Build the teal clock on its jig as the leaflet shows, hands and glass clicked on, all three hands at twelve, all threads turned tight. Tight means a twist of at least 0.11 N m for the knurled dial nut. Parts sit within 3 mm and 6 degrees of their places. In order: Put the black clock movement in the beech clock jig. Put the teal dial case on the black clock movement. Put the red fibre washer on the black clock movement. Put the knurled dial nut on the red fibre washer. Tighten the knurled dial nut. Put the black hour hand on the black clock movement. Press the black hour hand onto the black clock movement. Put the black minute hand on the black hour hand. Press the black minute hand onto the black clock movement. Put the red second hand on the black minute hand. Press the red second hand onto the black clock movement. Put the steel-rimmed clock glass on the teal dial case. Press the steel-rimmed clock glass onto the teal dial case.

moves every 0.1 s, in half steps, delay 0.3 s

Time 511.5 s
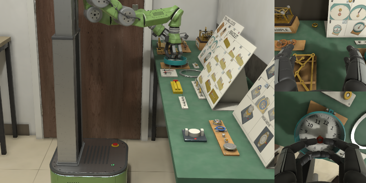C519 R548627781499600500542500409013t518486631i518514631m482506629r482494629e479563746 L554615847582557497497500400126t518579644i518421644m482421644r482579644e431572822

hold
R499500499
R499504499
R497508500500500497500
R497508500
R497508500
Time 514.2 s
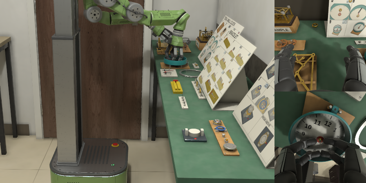C519 R547632781484598492542499409016t518484631i518516631m482508630r482492630e489559751 L554615847582557497497500400126t518579644i518421644m482421644r482579644e431572822

Rm500502501
hold
Rr500499500
hold
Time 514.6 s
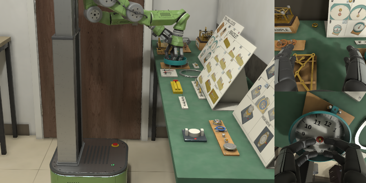C519 R547632781484598492542499409016t518484631i518516631m482516631r482485631e489559751 L554615847582557497497500400126t518579644i518421644m482421644r482579644e431572822

R499494499
R501474499501502499500
R510454499501508499500
R526458498502522496500
R544474497500536492500
R561490494499550490500
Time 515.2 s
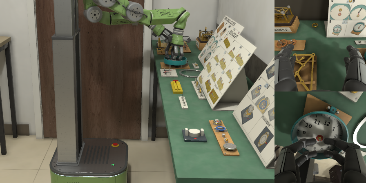C519 R548627781485599493540500408016t518484631i518516631m482516631r482484631e489557751 L554615847582557497497500400126t518579644i518421644m482421644r482579644e431572822

R574496496500558489500
R578500497500562486500
R575504494500560486500e542484504
R565510496500554486500
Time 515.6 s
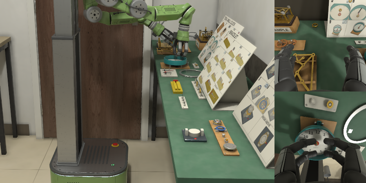C519 R561624781490599497507498400016t518484631i518516631m482516631r482484631e497553751 L554615847582557497497500400126t518579644i518421644m482421644r482579644e431572822

R551516495500544489500
R531522498500528492500
R514528497500514494500
R503520500
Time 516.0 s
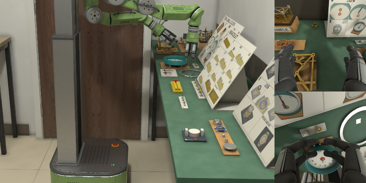C519 R575626780497600500468499405016t518484631i518516631m482516631r482484631e506549752 L554615847582557497497500400126t518579644i518421644m482421644r482579644e431574822

hold
hold
hold
hold
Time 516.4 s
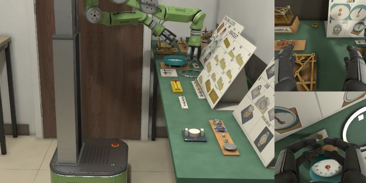C519 R578630780499600500462499407016t518484631i518516631m482516631r482484631e508549753 L554615847582557497497500400126t518579644i518421644m482421644r482579644e431574822

hold
hold
R499512499
R497524497501500499500
R497524497
